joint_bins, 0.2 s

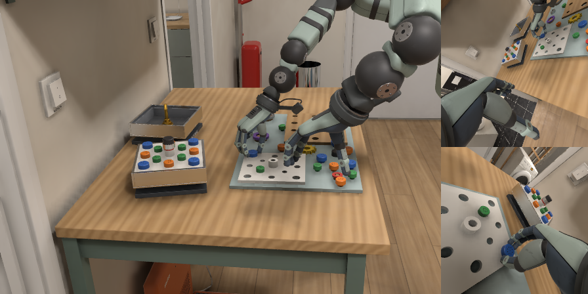R joints 108 14 45 89 24 8 -45, 577 -39 33, 0 -1 -100, 86 52 -1, 23, tips 13 21 105, 20 57 106, 5 57 106, -9 35 47. L joints 143 0 -59 124 -68 -7 -49, 415 339 182, 1 0 -100, -90 44 -1, 81, tips 13 10 103, 18 -89 104, 3 -89 105, -11 -90 102. Torso joints 735. Base. Camera 439 1123 563, 17 -90 -40, -98 -16 -5

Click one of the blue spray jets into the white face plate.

128 128 128 128 128 128 128 77 128 127 128 128 129 128 128 129 128 128 128 128 128 128 128 128 128 128 128 255 128 128 128 128 128 128 128 128 128 128 128 128 128 128 128 128
